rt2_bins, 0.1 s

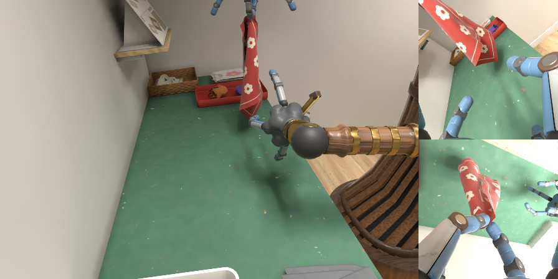R 660 -130 487, 6 13 -99, 41 90 14, 0, tips 0 -10 179, 141 0 160, -1 9 176, -140 0 160. L 645 129 210, 2 -97 -26, -100 -3 0, 90, tips 0 55 179, 139 0 161, 0 -55 179, -140 0 160. Base. Camera 867 926 644, 0 -85 -52, -99 7 -10

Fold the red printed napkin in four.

0 128 128 128 128 128 128 254 128 128 128 128 128 128 128 128 128 128 128 128 128 128 128 128 128 128 138 128 128 128 128 128 128 128 128 128 128 128 128 128 128 128
